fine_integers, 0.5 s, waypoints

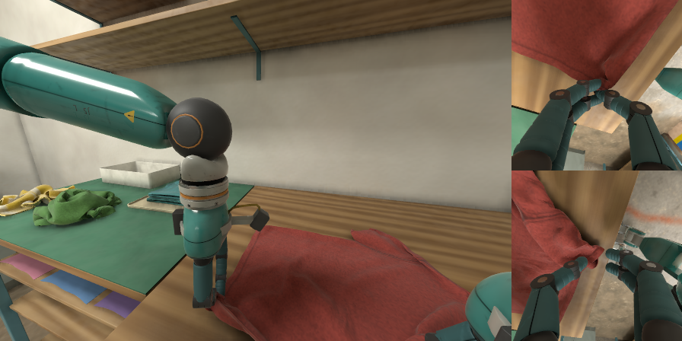R 298 -111 63, 1 1 -100, -96 -28 -1, 26, tips 0 -22 145, 12 21 146, -12 21 146. L 372 152 50, -1 0 -100, -94 -35 1, 0, tips 0 7 143, 12 0 145, -12 3 143. Base. Head 18 14. Camera 197 28 288, 92 29 -24, 30 -95 0
29830,-11074,6300,-25053,18787,-9,2566,0,-2210,14540,1151,2073,14622,-1151,2060,14626,37155,15186,5004,25775,-17947,-146,0,0,674,14308,1151,-5,14497,-1152,280,14341,0,0,0,3055,2474

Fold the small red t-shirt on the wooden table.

29977,-11324,5637,-27352,14510,-131,2606,0,-2224,14484,1152,2109,14632,-1152,2097,14636,37160,15196,5014,25767,-17960,-142,0,0,-1451,12994,1151,1726,13458,-1152,1648,13540,13,-12,-1,3055,2475
